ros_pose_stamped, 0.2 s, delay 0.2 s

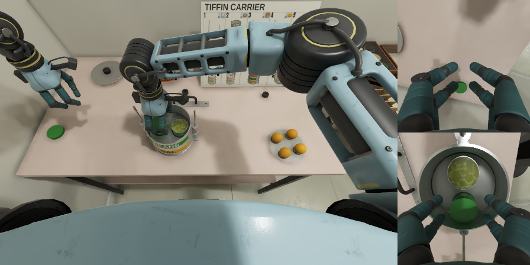R 393 119 120, 0 0 -100, -100 8 0, 65, tips 19 -41 131, 19 41 131, -19 41 131, -19 -41 131. L 443 400 161, 0 0 -100, -95 -32 0, 17, tips 18 17 131, 19 -17 131, -19 -17 131, -19 17 131. Base. Head 0 63. Camera 117 3 576, 45 0 -89, 0 -100 0
right_pose: {position: {x: 0.3927, y: 0.1185, z: 0.1201}, orientation: {x: -0.677, y: 0.736, z: 0.000, w: 0.000}}
right_gripper: {position: 0.0651}
right_thumb: {thumb_x: 0.0186, thumb_y: -0.0408, thumb_z: 0.1310}
right_index: {index_x: 0.0186, index_y: 0.0406, index_z: 0.1310}
right_middle: {middle_x: -0.0186, middle_y: 0.0407, middle_z: 0.1312}
right_ring: {ring_x: -0.0186, ring_y: -0.0408, ring_z: 0.1310}
left_pose: {position: {x: 0.4429, y: 0.4000, z: 0.1607}, orientation: {x: -0.811, y: 0.585, z: -0.001, w: 0.000}}
left_gripper: {position: 0.0173}
left_thumb: {thumb_x: 0.0183, thumb_y: 0.0168, thumb_z: 0.1314}
left_index: {index_x: 0.0186, index_y: -0.0167, index_z: 0.1308}
left_middle: {middle_x: -0.0186, middle_y: -0.0167, middle_z: 0.1309}
left_ring: {ring_x: -0.0186, ring_y: 0.0172, ring_z: 0.1311}
base: {forward: 0.0000, left: 0.0000, turn_left: 0.000}
head: {pan: 0.000, tilt: 1.098}

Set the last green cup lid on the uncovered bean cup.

right_pose: {position: {x: 0.3927, y: 0.1175, z: 0.1377}, orientation: {x: -0.677, y: 0.736, z: 0.000, w: 0.000}}
right_gripper: {position: 0.0660}
right_thumb: {thumb_x: 0.0186, thumb_y: -0.0410, thumb_z: 0.1310}
right_index: {index_x: 0.0186, index_y: 0.0416, index_z: 0.1306}
right_middle: {middle_x: -0.0186, middle_y: 0.0408, middle_z: 0.1311}
right_ring: {ring_x: -0.0186, ring_y: -0.0409, ring_z: 0.1308}
left_pose: {position: {x: 0.4411, y: 0.4140, z: 0.1527}, orientation: {x: -0.838, y: 0.545, z: -0.001, w: 0.000}}
left_gripper: {position: 0.0444}
left_thumb: {thumb_x: 0.0183, thumb_y: 0.0347, thumb_z: 0.1314}
left_index: {index_x: 0.0186, index_y: -0.0347, index_z: 0.1308}
left_middle: {middle_x: -0.0186, middle_y: -0.0347, middle_z: 0.1309}
left_ring: {ring_x: -0.0186, ring_y: 0.0342, ring_z: 0.1311}
head: {pan: -0.001, tilt: 1.095}
